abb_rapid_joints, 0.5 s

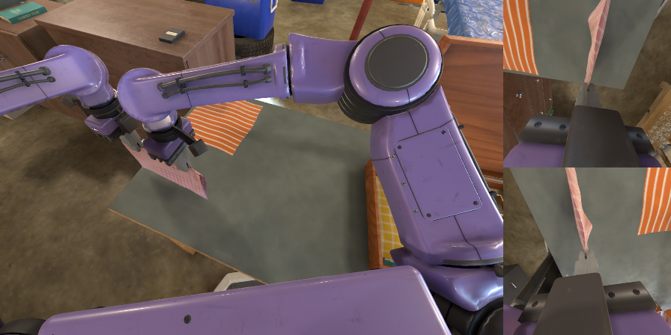R joints 119 -5 72 81 -31 -91 46, 420 125 153, 0 0 -100, 86 -52 0, 2. L joints 131 51 51 104 -39 -95 -51, 497 253 154, 0 -1 -100, -85 52 -1, 2. Torso joints 680. Base. Camera 119 -8 582, 53 -7 -84, -12 -99 0
T_ROB_R: MoveAbsJ [119.0,-5.2,71.8,81.4,-30.7,-90.5,45.7], vmax, fine, tool0;
T_ROB_R: g_MoveTo 2.3;
T_ROB_L: MoveAbsJ [131.0,51.0,50.6,104.1,-38.5,-94.5,-50.7], vmax, fine, tool0;
T_ROB_L: g_MoveTo 2.3;
Set_torso [680.2];
Set_base [0.0,0.0,0.0];

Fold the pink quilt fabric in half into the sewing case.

T_ROB_R: MoveAbsJ [124.6,-3.1,74.2,83.7,-24.8,-94.3,49.7], vmax, fine, tool0;
T_ROB_R: g_MoveTo 3.1;
T_ROB_L: MoveAbsJ [136.0,50.3,51.8,104.3,-31.5,-100.9,-49.2], vmax, fine, tool0;
T_ROB_L: g_MoveTo 3.1;
